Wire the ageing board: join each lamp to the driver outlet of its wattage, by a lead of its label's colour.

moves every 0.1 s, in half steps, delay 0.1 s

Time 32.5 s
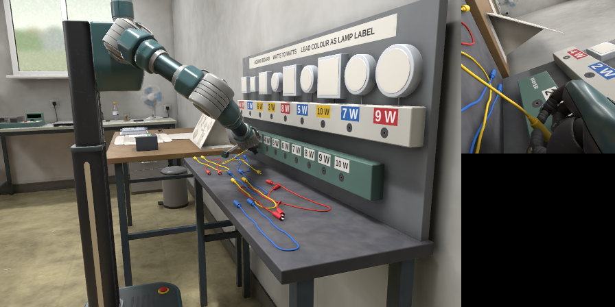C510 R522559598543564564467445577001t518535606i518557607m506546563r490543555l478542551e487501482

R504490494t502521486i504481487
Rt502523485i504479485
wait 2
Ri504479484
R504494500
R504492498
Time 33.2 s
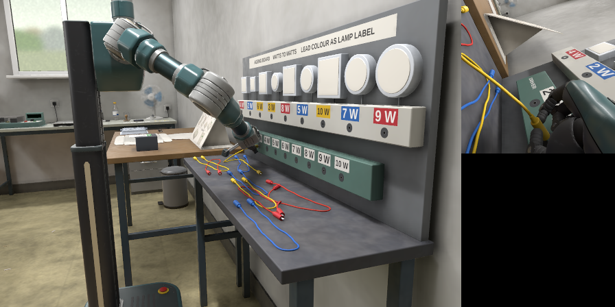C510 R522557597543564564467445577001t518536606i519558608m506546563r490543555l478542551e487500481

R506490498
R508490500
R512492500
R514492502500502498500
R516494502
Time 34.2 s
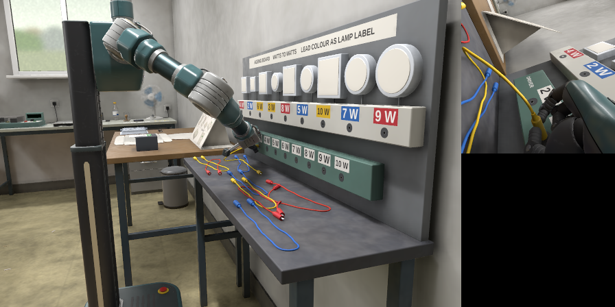C510 R524557598544563564467445577000t521536606i519558607m506546563r490543555l478542551e487500481

R510494498
R508494496
R508494494t498522485i504478484
R510494494
R512494496
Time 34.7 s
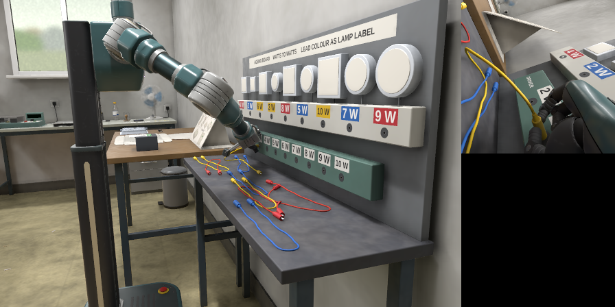C510 R524556597544563564467445577000t521536606i519558608m506546563r490543555l478542551e487500481

R516494498
hold
hold
R512494496
R510494494
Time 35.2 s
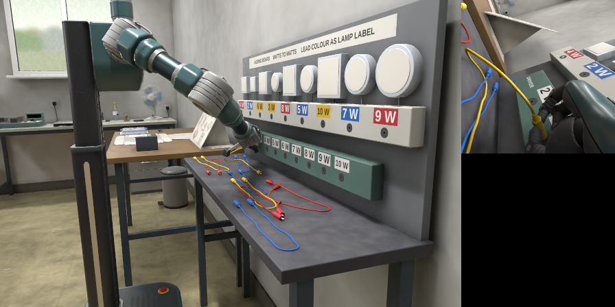C510 R524556597544563564467445577000t521536606i519558608m506546563r490543555l478542551e487499481

R510494494
R512494494
R514494496
R518494498
hold
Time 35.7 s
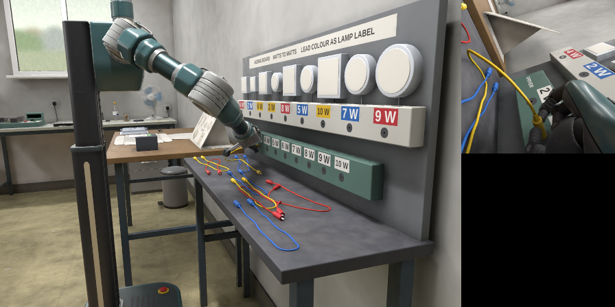C510 R524556597544563564467445577000t520536606i519558608m506546563r490543555l478542551e487499480

hold
Rt498521485i504478482
hold
hold
R506498500
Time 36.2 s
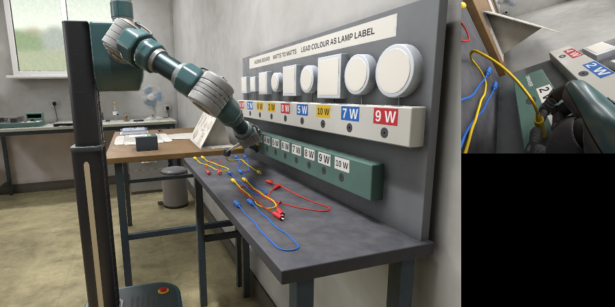C510 R524556597545563564467446577000t520537605i519558608m506546563r490543555l478542551e487499481

R500500502t499516490i503482488
Rt499506497i501493497
Rt501500500i501500500
Rt501499500i500501500
Rt501498500i500502500
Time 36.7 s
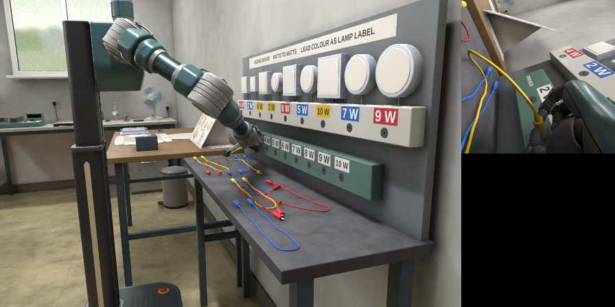C510 R524556597545563563467446577001t519536605i520558608m506546563r490543555l478542551e487500480

Rt500497501i499502500
Rt499495501i499505499m500499502r500499501l500499501
Rt498494501m500498506r500497503l500499504
Rt498497500i499503500m500498507r500499505l500498505
Rm500499507r500499504l501498508
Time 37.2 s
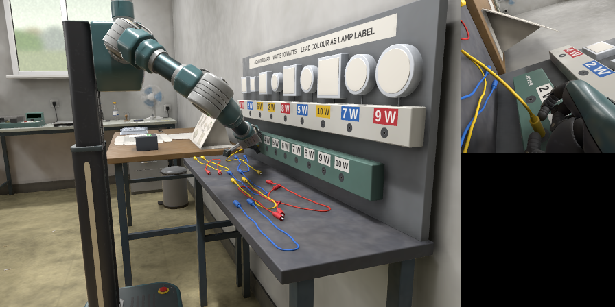C510 R525556597546562563467446577010t519529606i518564607m506544567r490541557l478540553e487500480

Rm500500505r500499507l501499507
Rm500500504r500499505l500500507
R496500502r500500504l500501506
R492500502498496506500
R484502498496494510500
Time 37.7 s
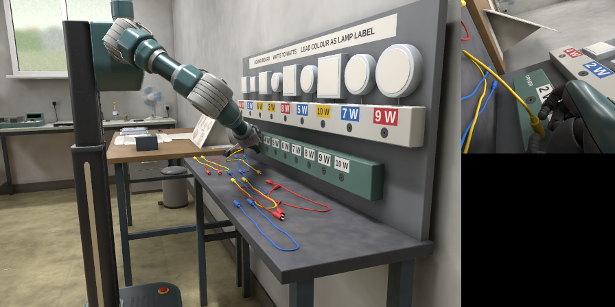C510 R524556597545563563467446577010t518529606i518565608m506543574r490540566l479539563e486500480

R478500496494490512500l500500501
R472502494492488516500l500500499
R476500496492490514500l500500498
R480500498494492512500l500500497
R488500500
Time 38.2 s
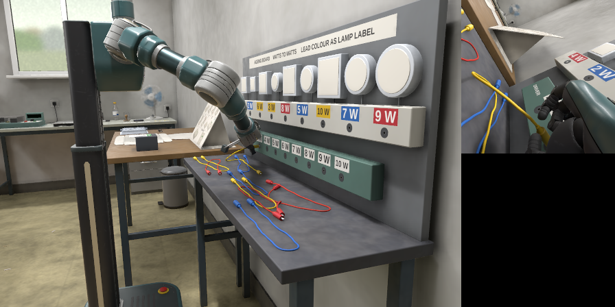C510 R519557595533570563467446577010t518529606i518565608m506543574r490540566l478539563e491493481

R494500500
Rl501500499
hold
Rt500503500i500497500
R500498502t499505500i500495500
R502498500i500495500
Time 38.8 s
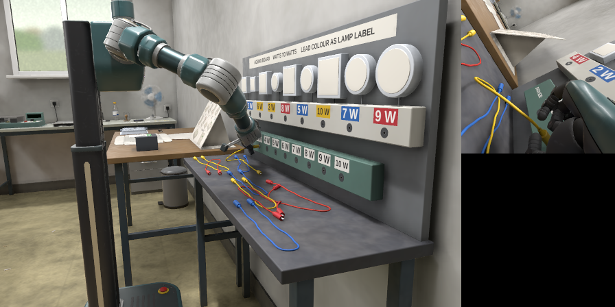C510 R517557595530572563467446577009t518530606i518564608m506543574r490540566l479539560e492491481

R502498500t500503500i501495500
Ri501495500
Ri501495500
Rt500502500i500495500
R498498502t500503500i500495499
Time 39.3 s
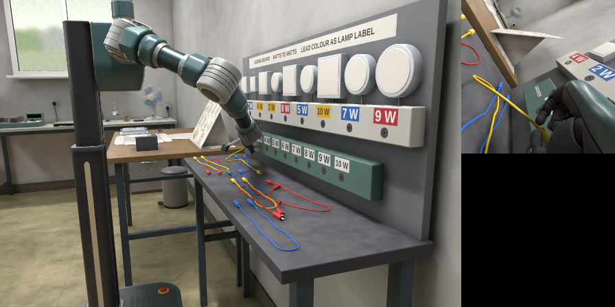C510 R518557595530572563467446577000t518535606i519556608m506543574r490540566l479539560e492491481

R498498504t500504500i500496499
R500498504t500501498l500500499
R502498504t501507496i502492496m500500498r500500498l500500497
R504498504t501512493i503488492m500500497r500500497
R506498504t501513493i502488492m500500497r500500497l501500497
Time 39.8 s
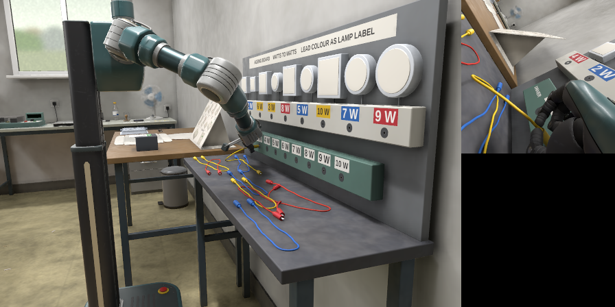C510 R518557595530572563467446577000t518536606i519553608m507543573r490540565l479539559e493490482

R508496504m500500497r500500497l501500497
R512496504m500500497r500500497
R514498506m500500497r500500497l500500498
R516498506m500500497r500500497l500500498
R516498504
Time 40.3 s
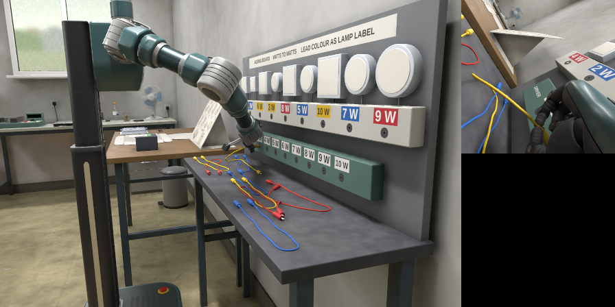C510 R519557596529572563467445577000t519537605i520552607m507543568r490540560l479540555e493490483

Rm500500497r500501497l500501498
hold
hold
R518498504t500514493i502486491m500501498r499501499l500501499
hold
R520498504r500501499l500501499
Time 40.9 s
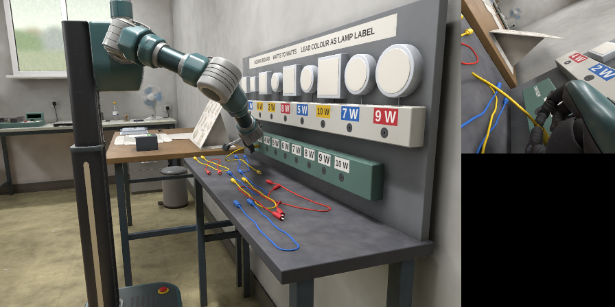C510 R519557596529572563467445577000t520537605i520552607m507543564r490541557l479541552e493490483

R518500504m500501499r500502499
hold
Rt500514493
hold
hold
R506500500
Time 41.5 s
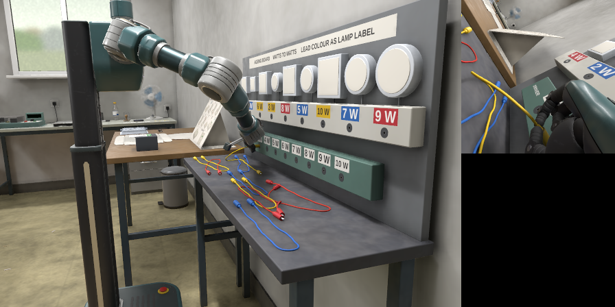C510 R520557596529572563467445577000t520537605i520552607m507545562r490543556l478542551e494490484

R500500498
R498500498t499509496i501492495m500499503r500499502l500499501
Rt499500500i500503499m500498507r500499503l501498505
Rt498493501i498511500m500500508r500498508
Rt498491502i497512500m500500509r500499505l501498506
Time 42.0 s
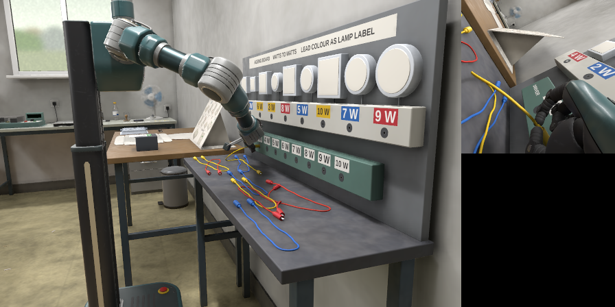C510 R520557596530572563467446577000t519537605i520555607m507543567r490542558l478540554e493490483

Rt498491502i497511500l500499504
Rt499496500i499504500r500500502
Rt500500499r500500502l500500502
Rt500501500r500500502
Ri500499500r500500502
R496496498r500499501
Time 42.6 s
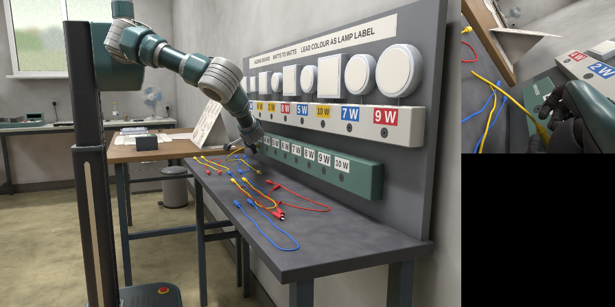C510 R520557596530572563467446577011t517529606i518566607m507544574r490541565l478539560e493490483

R490484482r500499501
R485474464498504502500
R487474438496514504500
R495482418494524506500
R501492400492534510500
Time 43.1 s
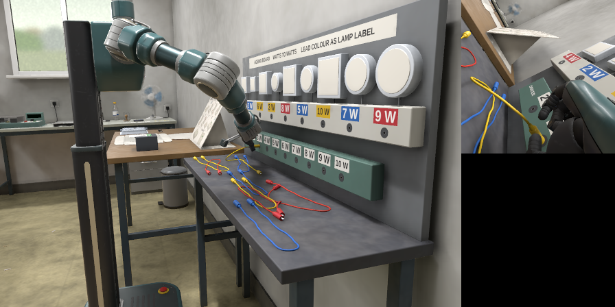C510 R518553588532573561472446580011t517529607i518565607m507544574r490540566l478539560e490487474

R506498390490540512500
R508502386488542512500
R508502386488542512500
R508502388488540512500
R510502390488540512500
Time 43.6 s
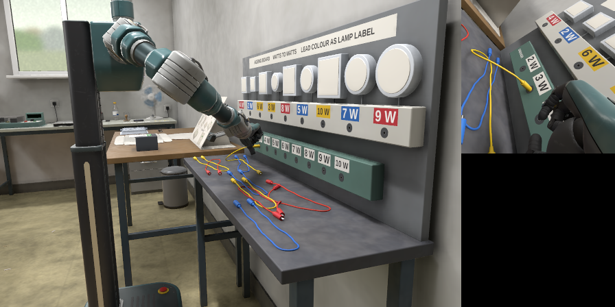C510 R520552558541582540507453588011t517529607i518565607m507544574r490540566l478539560e467489451

R510500390488540512500
R510500388488542510500
R512500386490542510500
R512502386490542512500
R514500386488542512500
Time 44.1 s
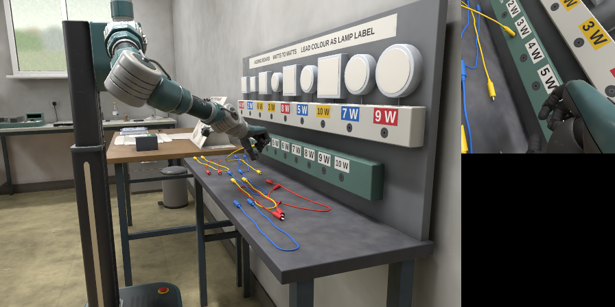C510 R523553527542590515545465582011t517529607i518565607m507544574r490540566l478539560e445489439

R514500386488544512500
R514500388488544512500
R512500388488542512500
R514502386488542512500
R514502384486544512500
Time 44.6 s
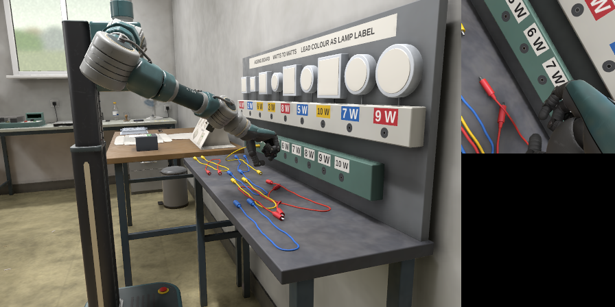C510 R527553495532594491576480561011t517529607i518565607m507544574r490540566l478539560e437479434

R514502386486544512500
R514502386488542512500
R514510390488540510500
R513522400488540510500
R507534430492530508500
